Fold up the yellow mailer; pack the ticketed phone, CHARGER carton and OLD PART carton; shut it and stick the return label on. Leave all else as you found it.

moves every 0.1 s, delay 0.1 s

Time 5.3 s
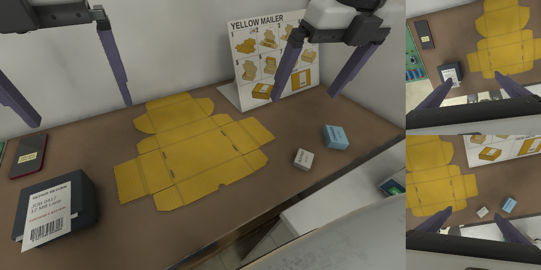C547 R557559334496600508599503513128e613491278 L450547307500600500592500539128e403493250

R528509498499508503500e519519485
R524512497499507503500e518522488
R520514496498505504500e517524490
R516517495498504504500e515526492
R511519495497503504500e513528495
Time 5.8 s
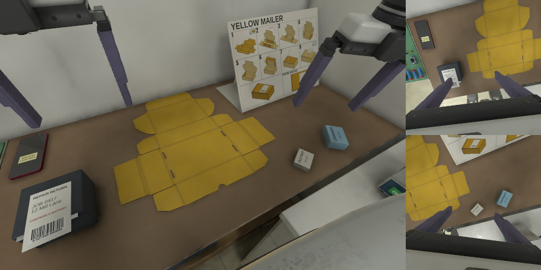C547 R571566332488599506599512499128e625507270 L450548307500600500592500539128e403494250

R505520495497501505500e510529499
R500521496497500504500e508529502
R495521495497498504500e505529506
R491520496497496503500e502529511
R487519497497495502500e500527514
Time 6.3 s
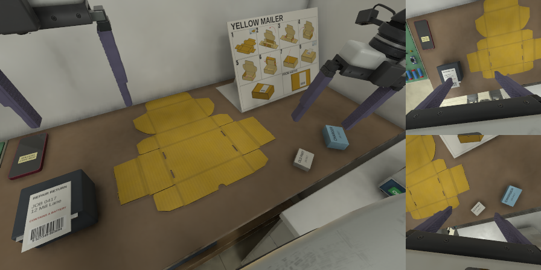C547 R570577330480598500598520501128e629523271 L450548307500600500592500539128e403493250

R484518497497494502500e498525516
R482515498498493501500e496521517
R481512499499492500500e494517519
R480511500500491499500e492514520
R481509500500491498500e490512520
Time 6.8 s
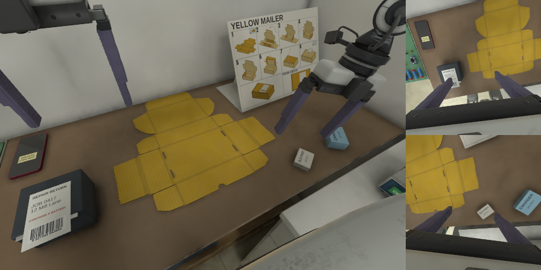C547 R561584329479598494597522512128e628532279 L450547307500600500592500539128e403493250

R483507501501491497500e489506520 Le500499500
R484505502502491496500e489503520
R485502503503491495500e488499520 Le500500499
R488501503502492495500e488497519
R491500503502492495500e489495515 Le501499500
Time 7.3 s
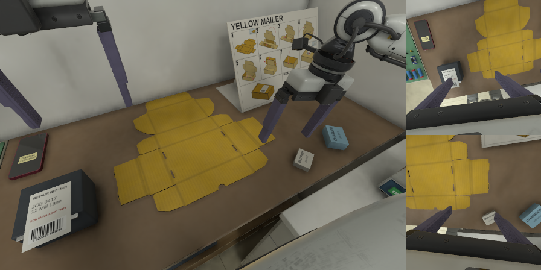C547 R552588330488599494595513530128e620535292 L450548307500600500592500539128e403493250

R492500503503493495500e489493513
R494498504503494494500e490492511
R496498504503495494500e491493511
R497497504503495495500e493493508
R498497503503496496500e494492506
